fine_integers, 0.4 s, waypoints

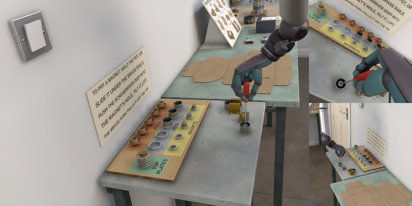R 430 -95 108, 5 14 -99, 99 8 6, 6, tips 15 35 124, 24 53 125, 7 59 126, -10 43 56, -22 42 51. Base. Camera 242 772 554, 46 -77 -44, -88 -44 -15
42995,-9499,10815,-20795,-22693,-2077,592,1522,3526,12427,2397,5319,12516,685,5916,12554,-1046,4258,5593,-2184,4169,5098,0,0,0

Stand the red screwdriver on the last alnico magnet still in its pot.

43003,-7581,10679,-21480,-23527,67,0,1623,4824,12026,2303,5091,12458,617,5014,12148,-1062,4227,5598,-2112,4089,5159,-29,-42,0
